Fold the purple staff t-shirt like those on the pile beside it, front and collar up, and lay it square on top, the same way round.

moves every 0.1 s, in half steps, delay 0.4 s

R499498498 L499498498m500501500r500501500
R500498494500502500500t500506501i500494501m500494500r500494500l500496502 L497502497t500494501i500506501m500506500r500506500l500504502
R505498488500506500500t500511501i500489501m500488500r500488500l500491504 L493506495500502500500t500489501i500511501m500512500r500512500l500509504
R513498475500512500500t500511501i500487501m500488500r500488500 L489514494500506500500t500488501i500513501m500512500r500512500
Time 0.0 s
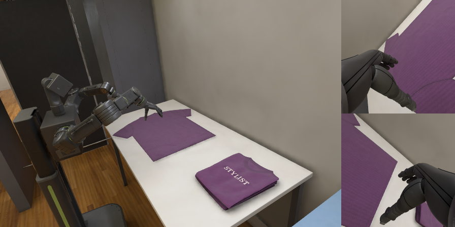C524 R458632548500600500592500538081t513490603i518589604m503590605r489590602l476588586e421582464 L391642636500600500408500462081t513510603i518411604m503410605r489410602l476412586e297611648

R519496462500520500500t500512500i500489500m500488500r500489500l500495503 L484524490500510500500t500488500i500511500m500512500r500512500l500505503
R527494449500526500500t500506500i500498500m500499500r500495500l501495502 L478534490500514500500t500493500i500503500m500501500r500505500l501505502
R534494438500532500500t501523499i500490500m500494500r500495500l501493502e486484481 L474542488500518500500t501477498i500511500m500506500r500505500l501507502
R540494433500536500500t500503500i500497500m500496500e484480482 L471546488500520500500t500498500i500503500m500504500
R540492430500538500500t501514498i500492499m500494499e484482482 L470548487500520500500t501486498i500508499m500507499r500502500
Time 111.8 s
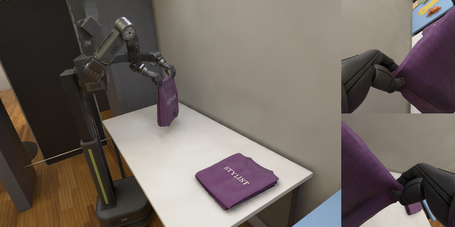C524 R470597601522597495595478480003t516535603i518551606m503550605r490545603l477545592e438501561 L490598649519597486421524557004t513465602i517448605m503449605r489451603l477452592e406560716

R563498460499474493500e511562389 L513496472498472494500
R563498460500474494500e503560394 L513494470498472494500
R563498463500474494500e496558405 L512496471498472494500
R562498464502474493500e491554414 L512496471498474494500
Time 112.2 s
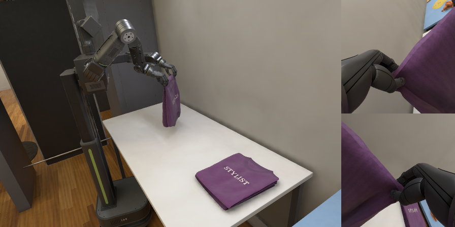C524 R481596595527596499596473497003t516535603i518551606m503549605r490545603l477545592e441508540 L493597646525596487414528542004t513465602i517448605m503449605r489451603l477452592e409561713

R562498464502474493500e489554424 L512496471499474493500
R560498466502474493500e487554431 L513498470500476494500
R560496466502476493500t499519491e488554438 L512498468500476494500
R556498467500476494500e489552448 L512498468499476496500
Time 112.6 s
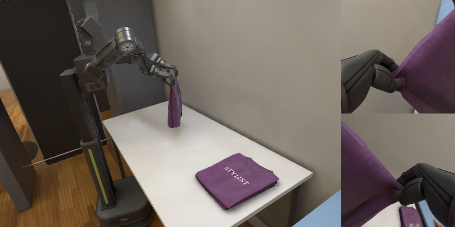C524 R491596590530595503595470509003t517535603i518551606m503549605r490545602l477545592e442515528 L496596642529595490409531529004t513465602i517448605m503449605r489451603l477452592e412563710

R554496468502478496500e490548455 L511498467499476496500i500514495
R551498471502478496500e492544464 L510498469499478496500
R550496472503480495500e495540473 L510498469500480497500
R547496475502482496500e497532481 L510498472500482497500
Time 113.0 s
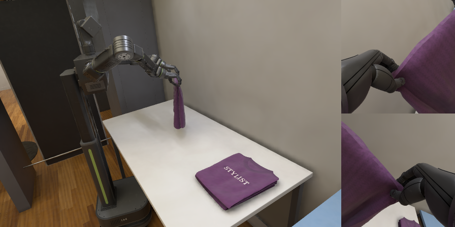C524 R501596585532594508592467523002t517535603i518552606m503549605r490545602l477545592e440523516 L499596637533594494407534516004t513465602i517449605m503449605r489451603l477452592e416566704

R544496477502482496500e499528487 L509498474500482497500
R539498481502484499500e503522495 L507496475500484497500
R535498482503486497500i499484494 L506496476500486497500
R529498485502488499500 L504498480500488497500
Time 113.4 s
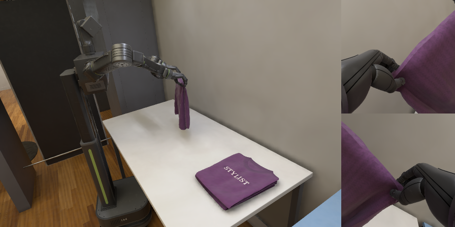C524 R511596579533594513587465535002t517536603i518552606m503549605r490545602l477545592e438531508 L501596631536593498407536503004t513465602i518449605m503449605r489451603l477452592e422567695

R525496486500490497500e507506505 L504498483500488497500
R519496488500492497500r500499500e507506505 L502498487
R515496492500494497500e505508503 L502498490500492500500
R509496495e504504505 L500498494
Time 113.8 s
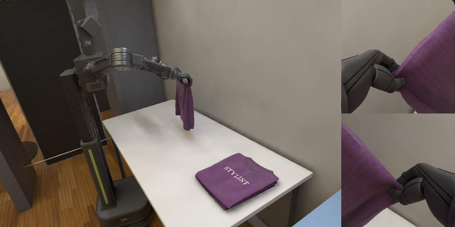C524 R517596576532593516583464542002t518536603i518552606m503549605r490545602l477545592e438534507 L503596627537593501407537496004t513465603i518449605m503449605r489451603l477452592e424568690

R506496498500496500500e504504505 L499498496500496500500
Re504502505
hold
Lt503480491
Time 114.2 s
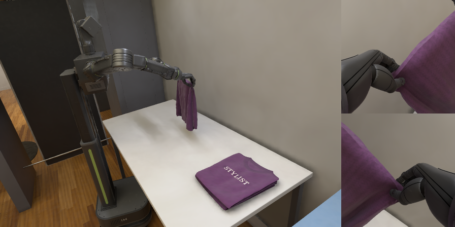C524 R521596574532593518581463546002t518536603i519552606m503549605r490544602l477545592e438534507 L504596624537593504408538491004t513465602i518449605m503449605r489451603l477452592e426568686

hold
hold
Li498515495m500506498r501503499
hold
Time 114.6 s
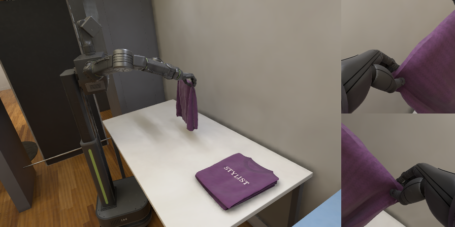C524 R522596574532593519580463547002t518536603i519552606m503549605r490544602l477545592e438535508 L505596623537593504408537489004t513465603i518449605m503449605r489451603l477452592e427568685

Li499515494m500507497r500504499l500501500
Lt503479490i500515494
hold
hold
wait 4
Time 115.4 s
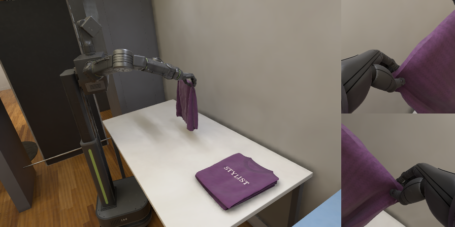C524 R522596574532593519580463547002t518536603i519552606m503549605r490544602l477545592e438535508 L505596623537593504408537489004t513465603i518449606m503449605r489452603l477453592e427568685

hold
B500499500
B501496501
B501491501
B502485502
R499500496 B503479503
B504473504
B504468504
B505463504
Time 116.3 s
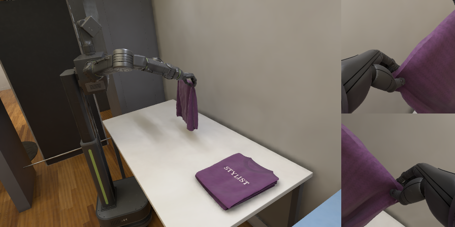C524 R523596573532593519580463547002t518536603i519552606m503549605r490544602l477545592e439535506 L505596623537593504408538489004t513465603i518449606m503449605r488452603l477453592e427568683

B506459505
B507454506
B507450506
B508446506
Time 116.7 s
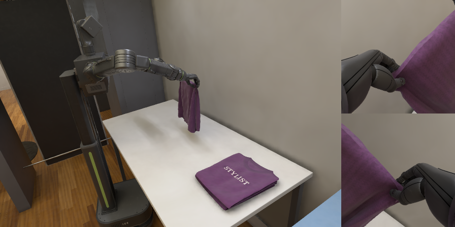C524 R527596565532593519579463548002t518536603i519552606m503549605r490544602l477545592e444535497 L509596614537593505408537488004t513465603i518449606m503449605r488452603l477453592e430568674

B508443507
B509440508
B509438508
B509436508
